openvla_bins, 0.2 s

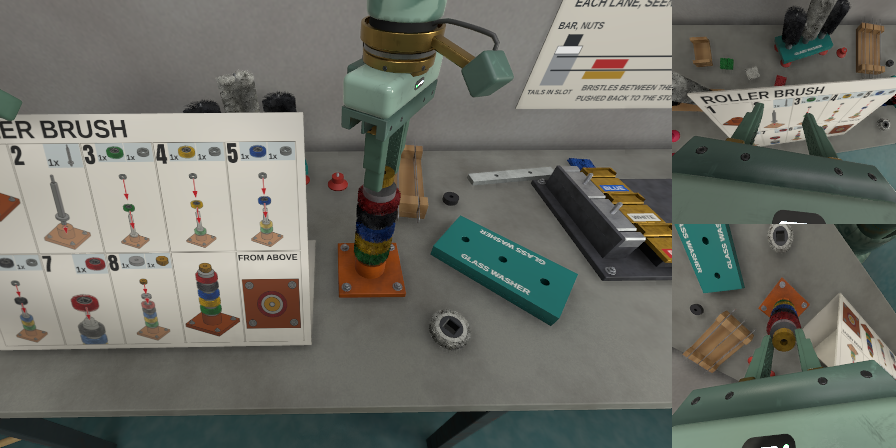R 55 -63 361, 0 69 72, -58 59 -57, 31. L -316 -109 264, 16 22 96, 96 20 -20, 55. Base. Head 0 46. Camera 417, 0 -70 -72

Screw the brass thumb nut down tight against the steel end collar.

127 128 129 128 113 113 91 128 128 128 128 128 128 128 128 128 128 128 128
